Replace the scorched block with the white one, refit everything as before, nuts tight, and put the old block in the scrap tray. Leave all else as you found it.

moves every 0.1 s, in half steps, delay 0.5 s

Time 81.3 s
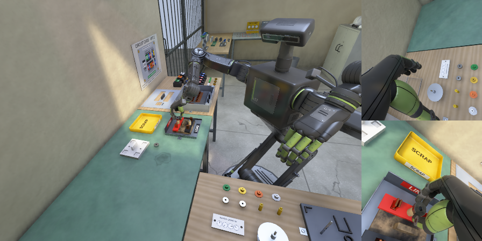C535 R483652474501600501404501529022t515529624i524566625m506567625r490540559l479540553e522578536 L575591336500600500593500536096t515512623i521394624m504394625r487393622l472396602e649593322

R502496503500430500500
R502494503500432500500r500502499
R502496503500434500500
R500496504500434500500
R502496503500432500500
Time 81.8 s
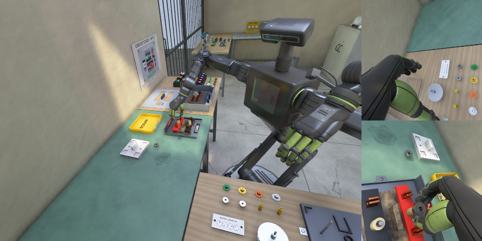C535 R483652475500600501416501445022t516529624i524566625m506566625r490541557l478541551e533586555 L575591336500600500593500536096t515512623i521394624m504394625r487393622l472396602e650593322

R501496502500428500500
R499498503500418500500
R500498504500408500500e457506449
R502498503502402499500
R501498502502398499500
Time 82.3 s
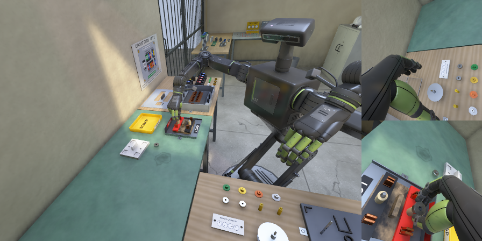C535 R483652475500600501466501406022t516530624i524566625m506567625r490543556l478542551e534589557 L575591336500600500593500536096t515512623i521394624m504394625r487393622l472396602e649593322

R501498502502396499500e451506413
R501500502503396501500
R501500502501398502500e462498408
R501500502500398500500
R503500501502398499500
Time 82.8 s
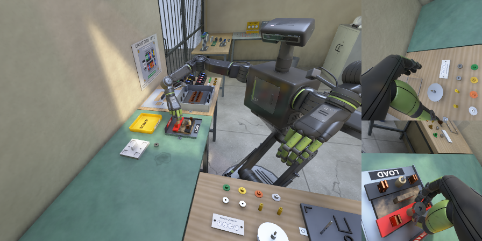C535 R483651475500600500546500411022t516530624i524566625m506567625r490543556l478542551e525592546 L575591336500600500593500536096t515512623i521394624m504394625r487393622l472396602e650593322

R503500501503398501500e484496432
R501498502501396502500
R501498502500406500500e497482464
R501498502500446500500
R501498502500482500500
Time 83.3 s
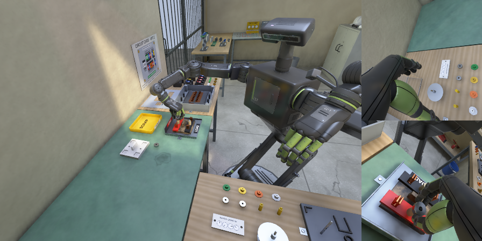C535 R482651474500600499598500479022t516529624i524566625m506566625r490543556l478542551e513593522 L575591336500600500593500536096t515512623i521394624m504394625r487393622l472396602e650593322

hold
hold
R501500502500506500500t499510497i499495499m500494498
R501500502500518500500t500503499i500499499m500498499
R502498503500554500500t500499500i500501500m500501500
